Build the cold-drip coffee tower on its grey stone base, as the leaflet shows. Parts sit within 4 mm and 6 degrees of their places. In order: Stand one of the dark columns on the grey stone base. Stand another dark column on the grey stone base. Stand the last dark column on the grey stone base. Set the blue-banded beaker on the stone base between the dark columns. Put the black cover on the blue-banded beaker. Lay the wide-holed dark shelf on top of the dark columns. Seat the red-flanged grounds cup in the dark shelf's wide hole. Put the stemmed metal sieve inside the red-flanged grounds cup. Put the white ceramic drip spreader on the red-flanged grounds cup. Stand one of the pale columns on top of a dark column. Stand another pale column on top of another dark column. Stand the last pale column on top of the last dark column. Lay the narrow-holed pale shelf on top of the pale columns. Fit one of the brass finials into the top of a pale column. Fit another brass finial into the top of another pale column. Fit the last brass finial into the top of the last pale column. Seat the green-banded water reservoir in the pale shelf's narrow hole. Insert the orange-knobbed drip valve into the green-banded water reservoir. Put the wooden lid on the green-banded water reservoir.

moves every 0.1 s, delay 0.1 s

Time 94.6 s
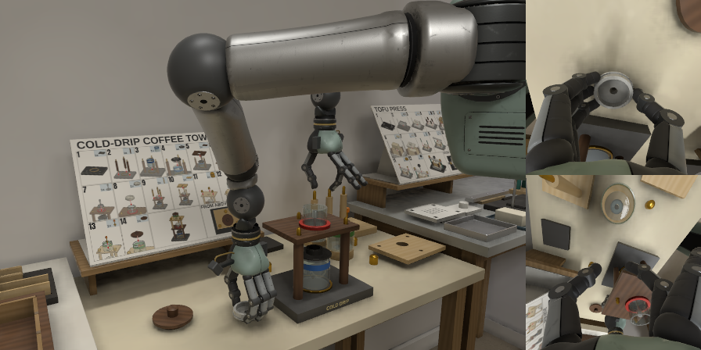C512 R537561517501600500584499445035t500473645i523603629m500525646r477602629e598456549 L485611446500600500434500575054t500536645i523471647m500465647r477472647e476492388

R512506549501497500500 L501498500t500489498i500501499m500507499r500501499
R511506548500497500500 L501489500t500490499i500504500m500511499r500503500
R511506548500498501500e522515513 L501477500i500505500m500512499r500504500
R512506547501498501500e520515512 L500464499
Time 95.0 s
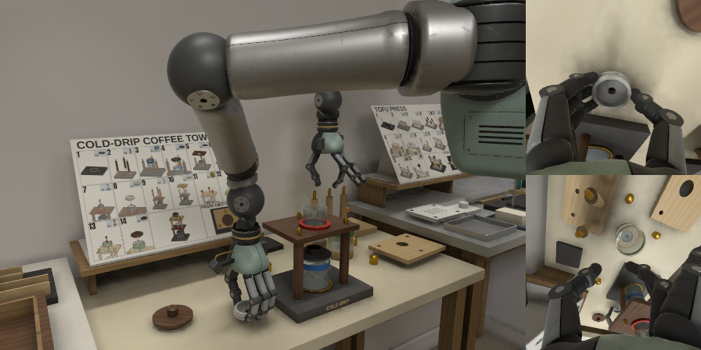C512 R541563536501600500586499449035t500473645i523603629m500525646r477602629e606458553 L485609446500600500434500575052t500533644i523470646m500463647r477470646e476491388

R512506545501498500500 L501454500t500490498
R509504535501498500500 L501450500
R506503524 L501449499e502470492
R503501512501499500500 L502447500e504468495
